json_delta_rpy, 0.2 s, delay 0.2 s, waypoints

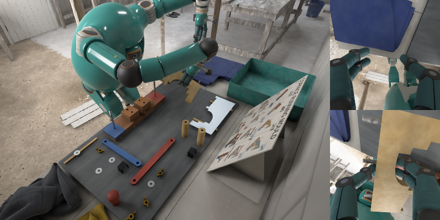R 469 -72 147, -49 24 -84, 16 -92 -36, 32, tips 0 -24 145, 12 25 146, -12 25 147. L 428 216 204, 0 -1 -100, 0 -100 1, 60, tips 0 39 145, 12 -38 147, -12 -38 147. Base. Camera 785 -827 686, -36 65 -67, 88 47 -2

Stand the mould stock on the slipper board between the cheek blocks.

{"right": {"position": {"x": -7.3, "y": -50.2, "z": 11.8}, "rotation": {"roll": 18.1, "pitch": 9.7, "yaw": 0.7}, "grip": 0.14, "thumb": {"thumb_x": 0.0, "thumb_y": 31.5, "thumb_z": -15.2}, "index": {"index_x": 0.0, "index_y": -25.7, "index_z": -8.9}, "middle": {"middle_x": 0.0, "middle_y": -25.5, "middle_z": -9.9}}, "left": {"position": {"x": 0.4, "y": -0.6, "z": -0.4}, "rotation": {"roll": 0.7, "pitch": -0.2, "yaw": 0.0}, "grip": 0.48, "thumb": {"thumb_x": 0.0, "thumb_y": 0.7, "thumb_z": -0.1}, "index": {"index_x": 0.0, "index_y": -0.4, "index_z": 0.0}, "middle": {"middle_x": 0.0, "middle_y": -0.3, "middle_z": 0.0}}, "base": {"forward": -0.2, "left": -0.2, "turn_left": 0.0}}
